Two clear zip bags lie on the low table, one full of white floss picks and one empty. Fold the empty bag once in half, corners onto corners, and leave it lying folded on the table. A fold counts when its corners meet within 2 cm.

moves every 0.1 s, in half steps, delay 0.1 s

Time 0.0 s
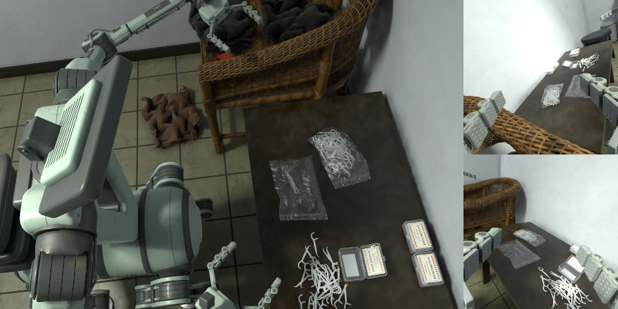C562 R496735297564507577577502436116e378763244 L492727459566507425426522437116e380735462

hold
Le505512493
Le516532483
Le526542474
Le529544471
R503502503500498500460 L502502494501498503460e523536475
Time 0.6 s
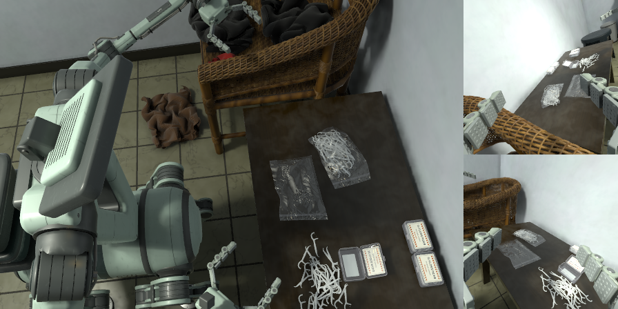C562 R496734297564507577577502436116e378763244 L492727459566507425426522437116e385743457

R513510514495496502460 L506510476503496512460e502520486
R523514527490492504460 L511514459505492519460
R531520535487488505500 L515522443508488527460
R535526541486486507500 L518528436508484532460
R537530542484486506460 L519528434508482534460
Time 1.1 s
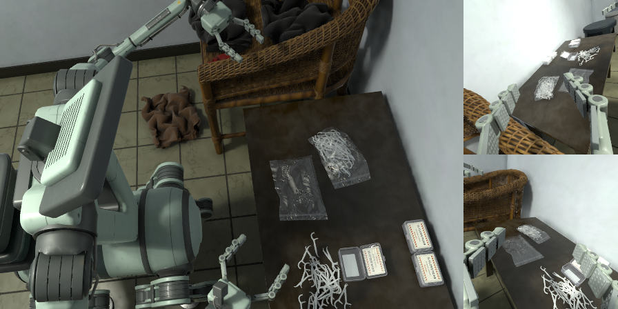C562 R503740306555518581583500444088e392763238 L497733446570527434430509429065e380744456

R537530542484486506460 L516530435508482534460
R535530541484486506460 L516532435508482534465
R533532540484486506460 L516534435508480532500
R534534538484484506460 L518536436508478532500
R534536538485484505462 L517538438507478531500
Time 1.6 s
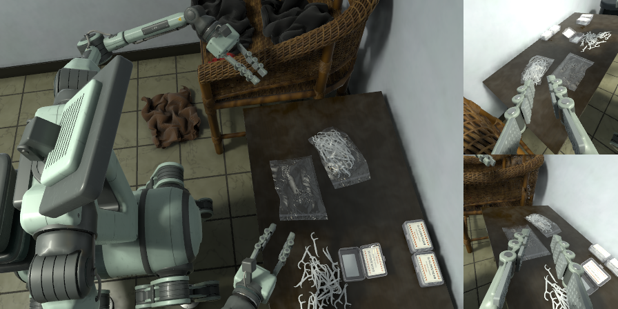C562 R512748316543531585589497455023e413762234 L501741430569551448442495418024e377731463

R532538537485484505500 L517538440507476529500
R530538537486486507500 L514538441508476527500
R528536531487486505500e558498522 L512538446509478525500e561440530
R525536528490486504500 L510538454508478523500e564494507
R524538530489486506500 L512540455508476523500e572552483
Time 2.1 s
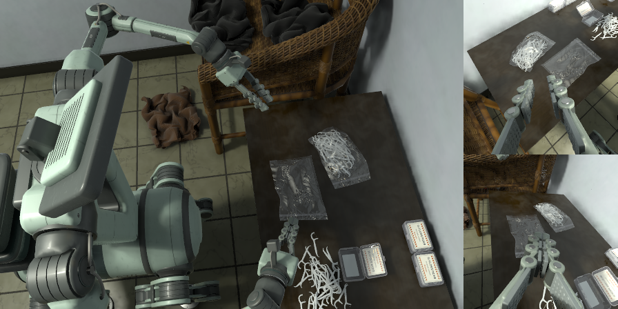C562 R520758326529543585595497469000e430761239 L505752414563571467463490407024e391718472

R526542531487486505500 L514546452510472524500
R526546531487484505500 L515550450510472524500
R524550530487484505500 L515552450510472522500
R522552525487484505500 L513556453510470522500
R520554524487484505500 L510556454511470520500
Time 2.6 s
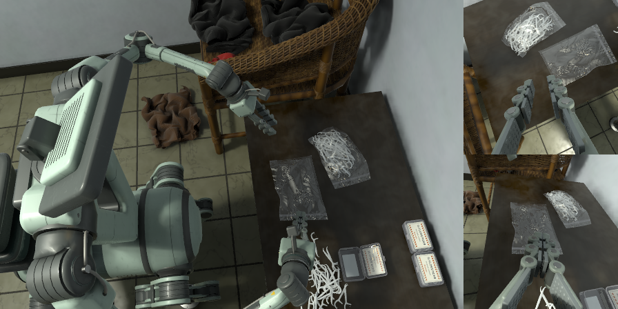C562 R528773335512556582599499486000e445759247 L510767400550586493495495400024e415740458

R519554521490486504500 L509562458512472518500
R516556520492490503500 L508566460510476513500
R513550514496496500500 L508562466505484509500
R511538511496498498500 L506552476501492503500
R507522505499500497500 L504534486
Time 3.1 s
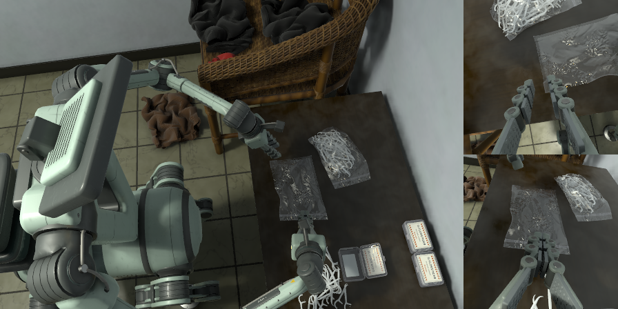C562 R531785339505560580600501493000e452758254 L512782391542591506511501401024e426750443

L500514494498500499500
hold
hold
R500520511e498508514 L499522502
R500538520e498512525 L497544503
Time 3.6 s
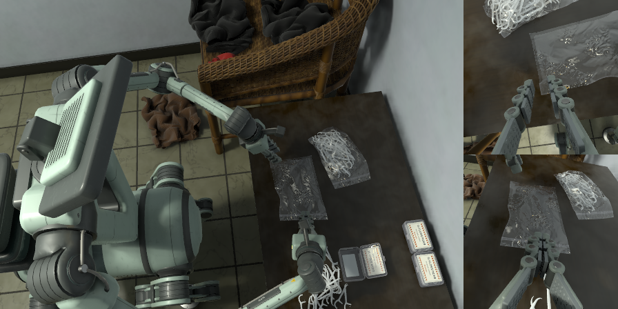C562 R531789341506560580600500493000e451759255 L512787391542591505511500401024e425751443

R501540518 L497548503
R501530507 L497536501
R499526502 L498526499
R500520500 L498520499
R498516499 L498514499
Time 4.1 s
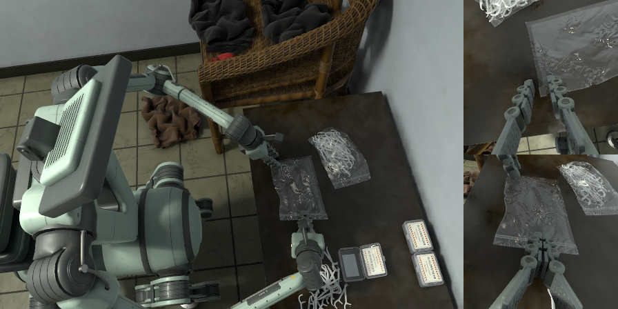C562 R532795342506559580600500493000e451760258 L511794391543590505511500401024e422753442

hold
hold
L499512497501500503476
L499512491
L501510487
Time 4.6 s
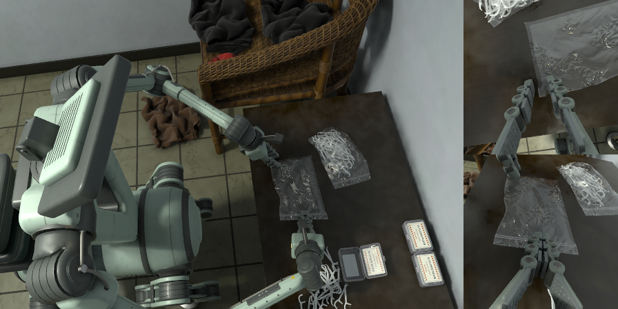C562 R532795342506559580600500493000e450760258 L512794390543590505511500401024e422753442

L500510485
hold
hold
hold
hold
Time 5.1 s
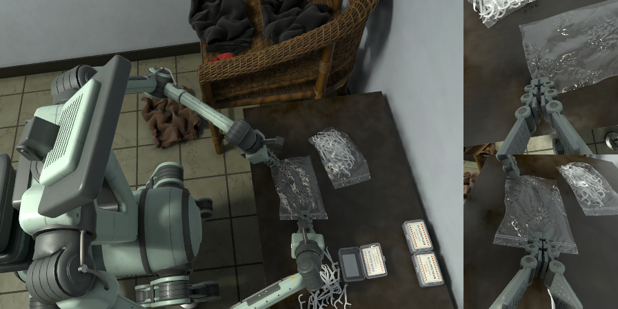C562 R532795342506559581600500493000e450760258 L512794388543590505511500401002e423754441

L500482500
L500454496501502503500
L504436486
L505434472499502502500e546482493
L507436457499502502500e566464497
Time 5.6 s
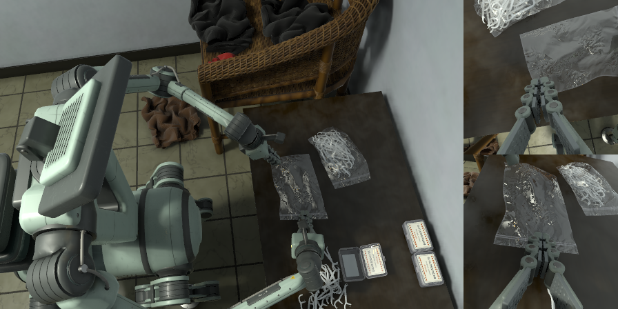C562 R532795342506559581600500493000e450761258 L512780383542591504510500400002e429751440

L510442446500504504500e579448498
L511452433500506504500e584442492
L511466427500506504500e577454476
L511482422502506505500e571464460
L511496422505506504500e570462453
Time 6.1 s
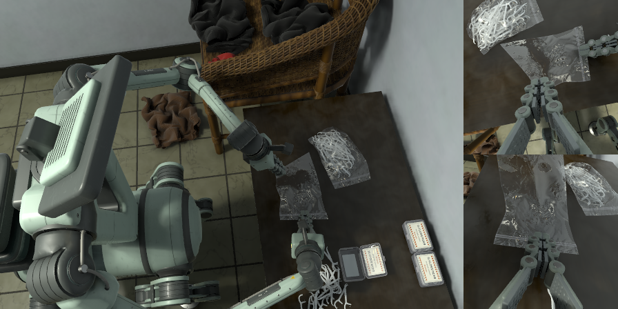C562 R532795342506559580600500493000e450760258 L515770364539592504505503400002e451739435

L511510427507506503500e562462455
L511522433507506503500e554466453
L511528444506506502500e537482453
L507530453506504502500e520502457
L503520473e509506473
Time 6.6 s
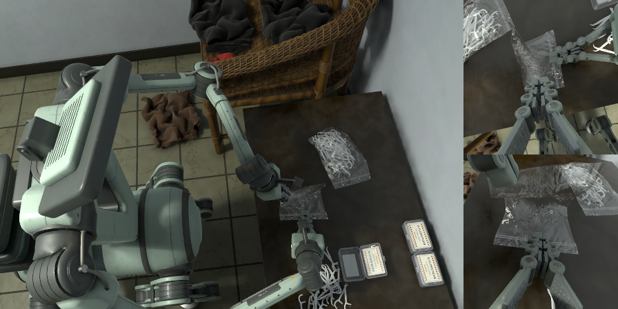C562 R532795342506559580600500493000e450760258 L518776349537593509501509400002e464732422

L501508492
hold
hold
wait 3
L502504501
hold
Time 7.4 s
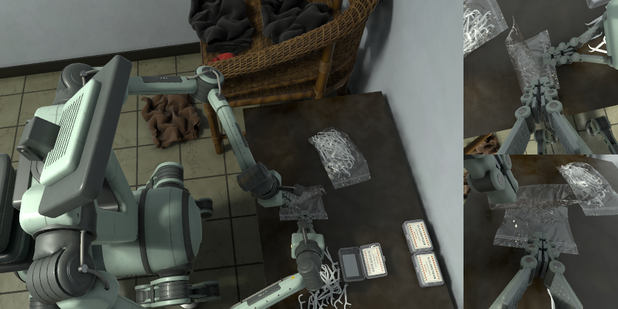C562 R532795342506559581600500493000e450761258 L518777348537593509501510400002e464733421

hold
hold
R498506499 L502506496
R499498493 L501514492504502500500
R498494469 L502522486514502502500e519488471
R499488441 L501524483523502501500e532472455
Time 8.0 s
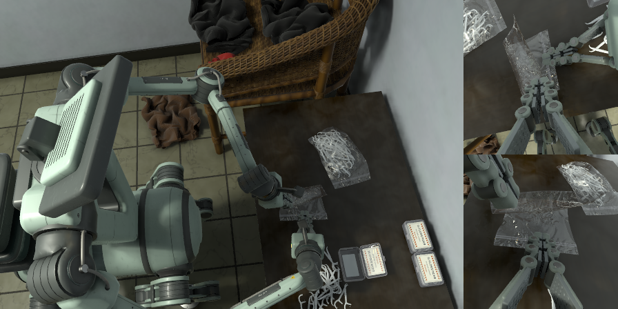C562 R531794341506560580600500493000e450760256 L518779347537592511500512401002e466732418

R499484419 L501528481529502499500e537468442
R499482410 L503532484533500499500e534470434
R498482421 L501532487532500501500e530470428
R500484439 L499524491530500500500e523472434
R499492467 L500514496520500500500e513484460
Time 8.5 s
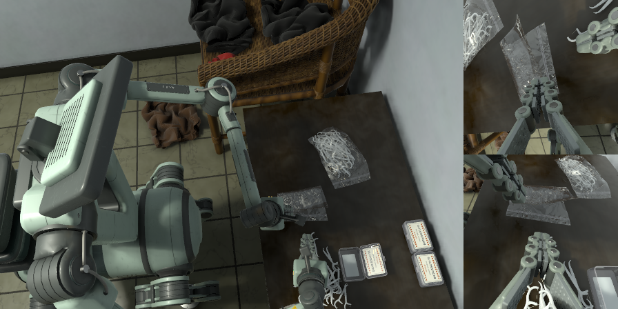C562 R531790320506560580600500492000e447757244 L519787343536585538499541409002e475724400

R500498489
hold
hold
hold
hold
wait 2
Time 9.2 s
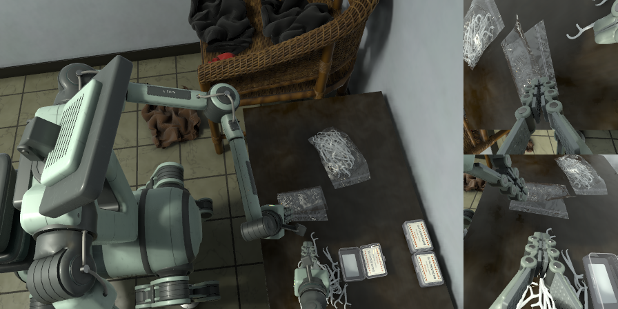C562 R531789317506560580600500493000e447757244 L519788343536583542499546411002e476723398

R499500502
hold
hold
hold
L500500500500500500518
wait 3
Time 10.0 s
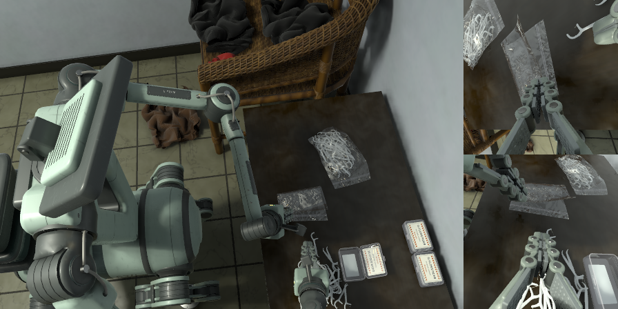C562 R531789318506560580600500493000e446757244 L519788343536583542499546411003e476723398

hold
hold
hold
hold
hold
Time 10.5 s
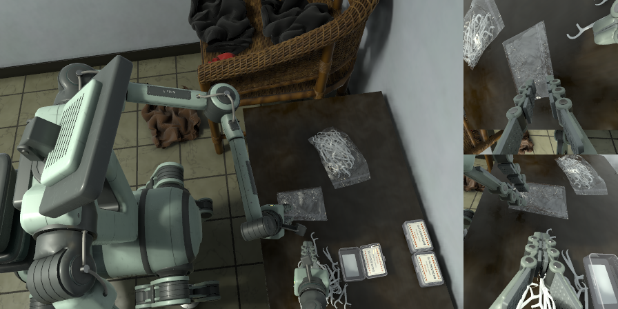C562 R531789318506560580600500493000e446757244 L519788343536583542499546411020e476723398

hold
hold
R501500498
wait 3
R499492493496500500524 L500486500496502500500e506480511
R497484486491500501500 L499470502490502498500e511464526
R496474483489500500500 L498452514484500497500e507462551
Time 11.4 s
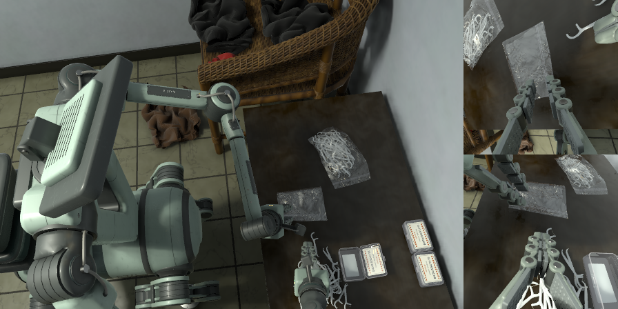C562 R531787316506563578600500493000e447755242 L519785343537584539499542409020e477719401

R495472485488500502500 L497442529477500499500
R495468487488500502500 L497436553470500498500
R494466489487500501500 L495440574467500497500
R493466491487500501500 L493452588467500497500
R492468494488500502500 L492464592467502497500
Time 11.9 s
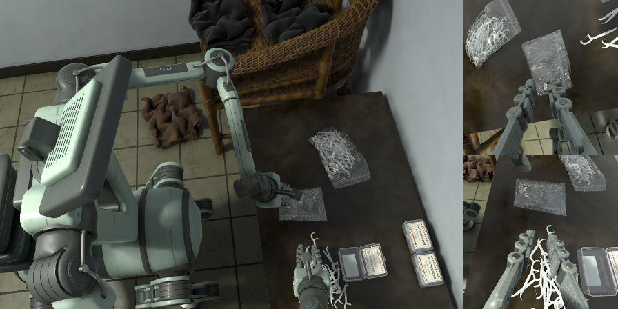C562 R530779312506571570600499492024e449751237 L517770356540590517499519402020e468712432

R495474496490500502500 L493478579473502497500
R496480498493498501500 L496486561481500499500
R498490499 L499494532
R498496499 L500498511498498499500
L500502500500500500500
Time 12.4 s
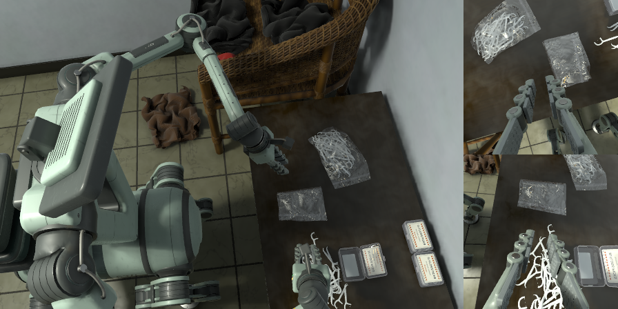C562 R529774312505575566600500493024e451748236 L516765372542591500498500400020e455711450

hold
R500500500 L500500500
hold
hold
hold
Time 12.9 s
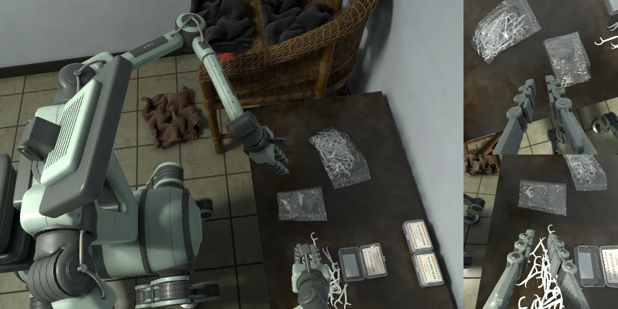C562 R528774312505575566600500493024e451748236 L516765372542591499498500400020e455711450

hold
hold
hold
hold
hold
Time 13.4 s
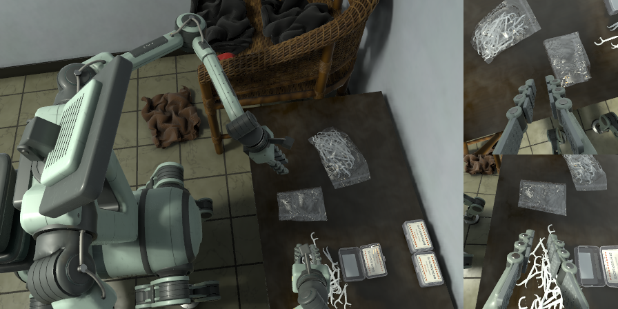C562 R528774312505575566600500493024e451748236 L516765372542591500498500400020e455711450

done
